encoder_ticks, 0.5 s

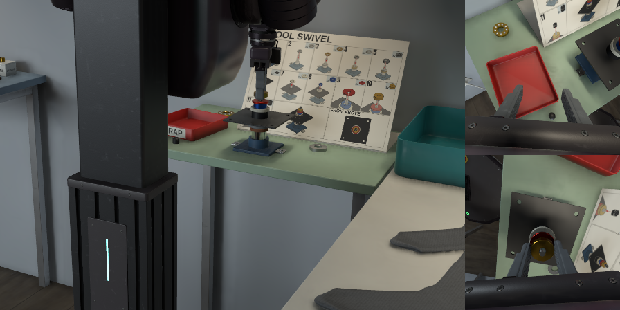R joints 119 5 -130 92 -53 27 -110, 494 -22 148, 0 0 -100, 96 26 0, 35. L joints 107 67 -118 122 -46 -10 -75, 495 188 155, 43 -31 -85, -59 -81 0, 60. Torso joints 734. Base. Camera -1122 -642 560, 87 37 -32, 40 -92 3
3399,2110,574,3091,1448,2359,798,35,3271,2806,705,3439,1527,1934,1195,60,734,0,0,2048

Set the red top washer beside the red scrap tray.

3413,2108,567,3096,1458,2370,541,24,3272,2807,706,3440,1526,1934,1195,60,734,0,0,2048
